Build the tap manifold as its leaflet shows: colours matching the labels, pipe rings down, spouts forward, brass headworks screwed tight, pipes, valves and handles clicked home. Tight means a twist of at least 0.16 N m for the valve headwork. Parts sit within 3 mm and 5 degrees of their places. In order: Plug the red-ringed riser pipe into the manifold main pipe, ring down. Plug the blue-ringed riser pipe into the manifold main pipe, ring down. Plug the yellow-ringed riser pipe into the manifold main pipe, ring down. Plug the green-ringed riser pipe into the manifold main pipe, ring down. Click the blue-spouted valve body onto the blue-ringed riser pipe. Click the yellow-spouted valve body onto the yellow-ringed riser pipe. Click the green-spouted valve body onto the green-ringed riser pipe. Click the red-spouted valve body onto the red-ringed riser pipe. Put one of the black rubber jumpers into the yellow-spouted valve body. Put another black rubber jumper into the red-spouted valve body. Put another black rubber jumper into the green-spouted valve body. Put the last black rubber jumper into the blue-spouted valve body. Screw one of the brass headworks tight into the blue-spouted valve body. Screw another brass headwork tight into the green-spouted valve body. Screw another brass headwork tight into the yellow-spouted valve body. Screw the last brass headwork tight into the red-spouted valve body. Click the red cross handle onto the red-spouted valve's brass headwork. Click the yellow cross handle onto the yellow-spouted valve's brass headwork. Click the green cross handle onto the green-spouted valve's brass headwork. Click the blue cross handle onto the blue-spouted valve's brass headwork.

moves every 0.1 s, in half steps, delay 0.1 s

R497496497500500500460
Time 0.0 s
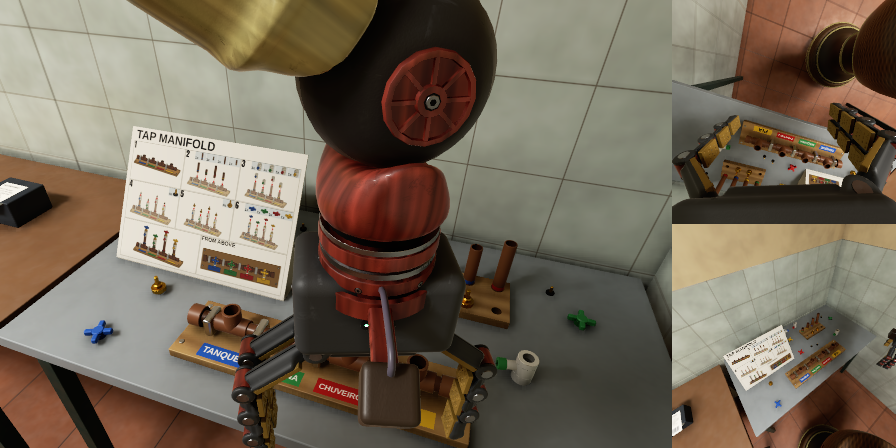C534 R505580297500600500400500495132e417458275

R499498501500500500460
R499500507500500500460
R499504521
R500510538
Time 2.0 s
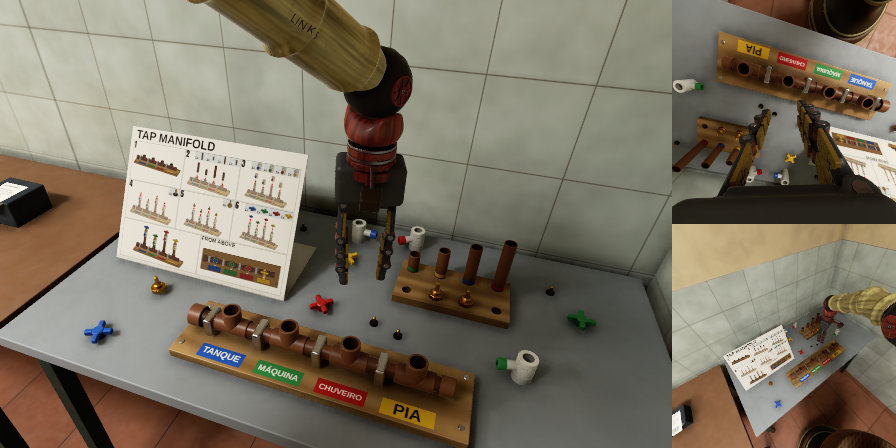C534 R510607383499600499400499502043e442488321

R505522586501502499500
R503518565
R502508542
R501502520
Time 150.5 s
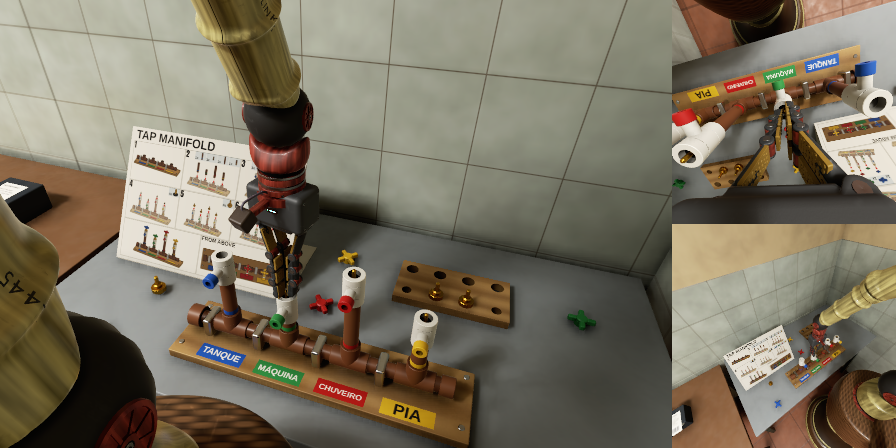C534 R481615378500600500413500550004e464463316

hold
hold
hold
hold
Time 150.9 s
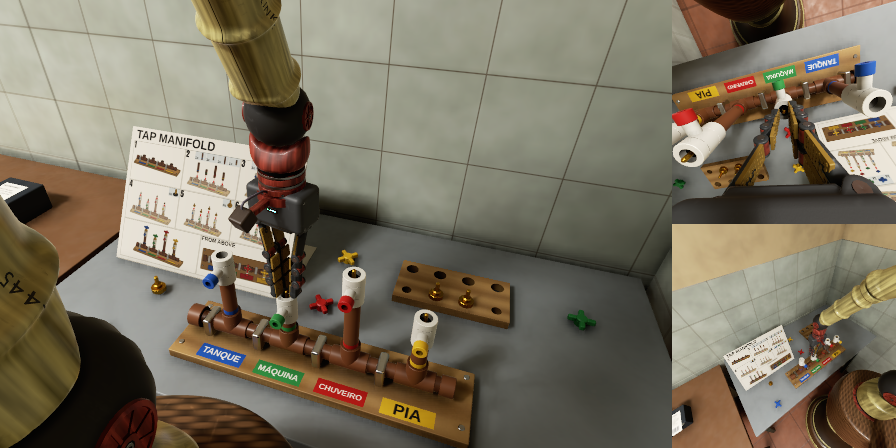C534 R481614377500600500413500550022e464463315

hold
hold
hold
R499494499
R499486499
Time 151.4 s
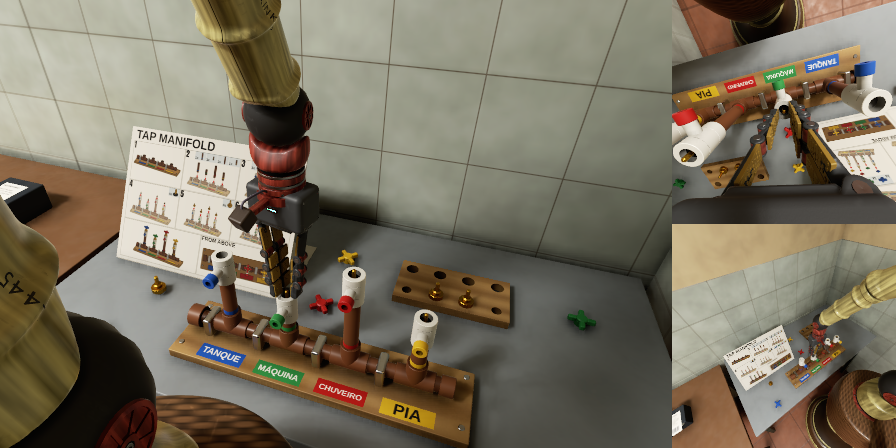C534 R481614377500600500413500550022e464463315

R500468500
R503450500
R506436511500502500500
R510432525500504500500
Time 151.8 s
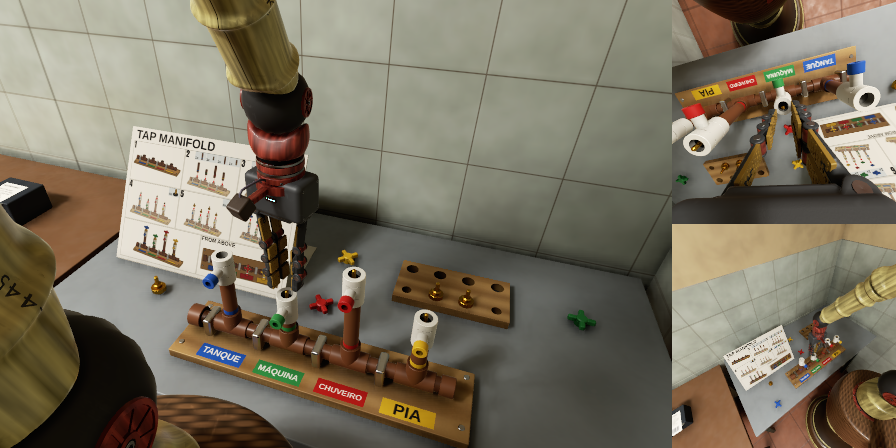C534 R481607378500600500413500550023e463460310

R519454553500508500500
R527484577500510500500
R534504593499512501500
R537506602500512500500
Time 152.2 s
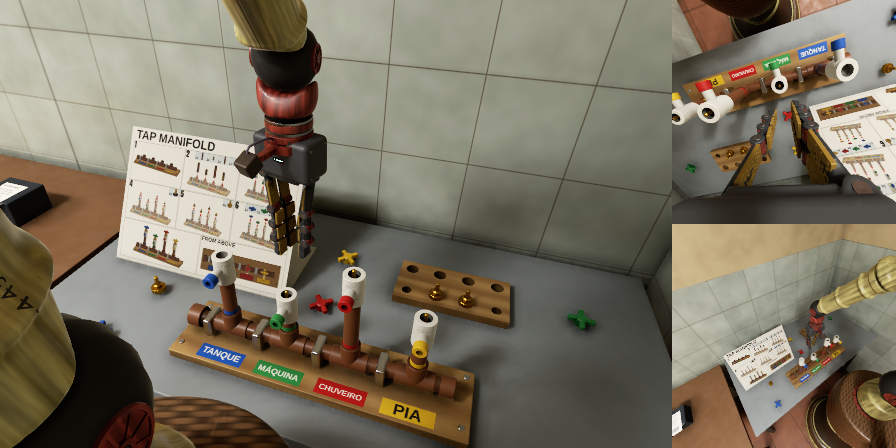C534 R485600390500600500416500554023e465461318

R538504603501512499500
R538504600501514499500
R537502602503514500500
R537504605503514500500
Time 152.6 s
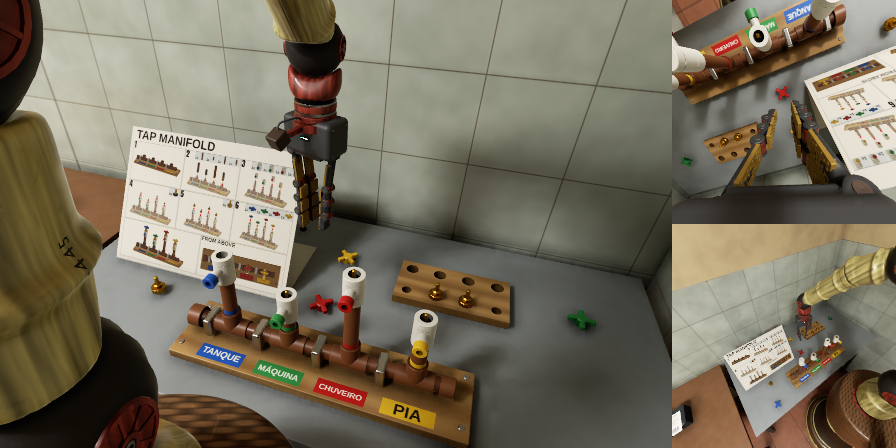C534 R493602412500600499422501562023e471469335

R530506606503512500500
R520506608501512499500
R506504609501514499500
R490504608504514498500
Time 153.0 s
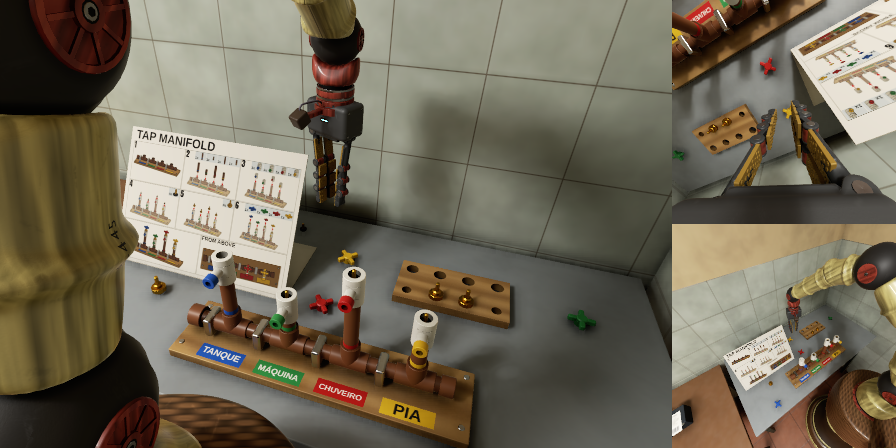C534 R498603435500600498428501569023e475479352

R472504605504514498500
R456506601503512500500
R445510596503512500500
R440520589503514500500
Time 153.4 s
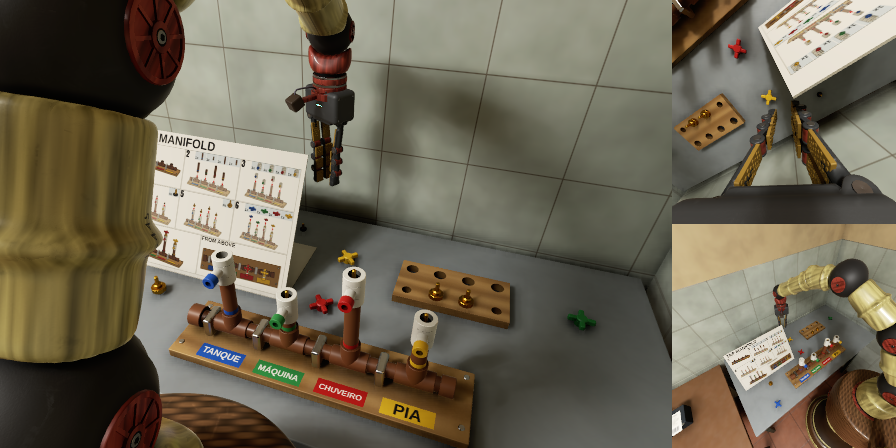C534 R493605457500600499435501576023e473490366

R442542577503514500500
R452566564503514500500
R468590541503512500500
R482602519503512500500
